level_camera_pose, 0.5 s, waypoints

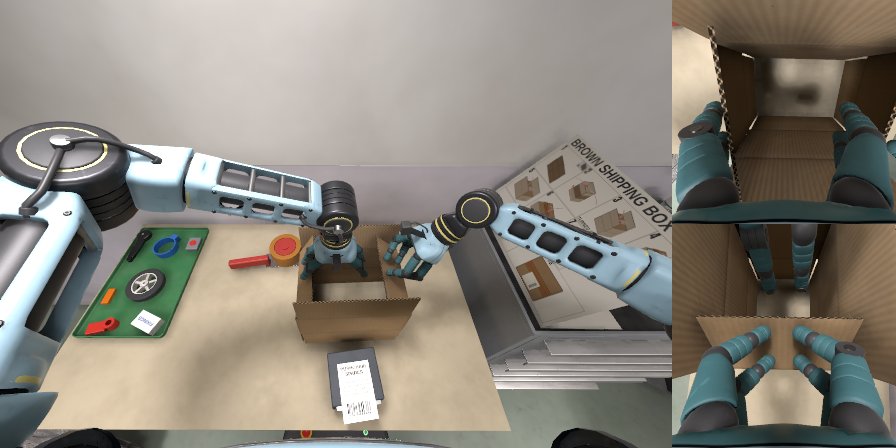R 140 507 304, -54 84 -4, -6 0 100, 21, tips 18 -21 131, 19 17 130, -19 18 131, -19 -18 131. L -3 505 297, -2 99 10, 100 1 6, 112, tips 19 66 131, 19 -70 130, -19 -72 129, -19 66 132. Base. Head 0 50. Camera 754, 0 76 65, 100 0 0
R535627326446584496494500600021t500500500i500500500m500500500r500500500 L499626324498599510600501506112t500500500i500500500m500500500r500500500 B500500500 E500500

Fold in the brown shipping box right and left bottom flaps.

R533635326421562495494500600025t500501500i500504501m500502500r500498500 L505630326499599511600501506101i500507503m500513505
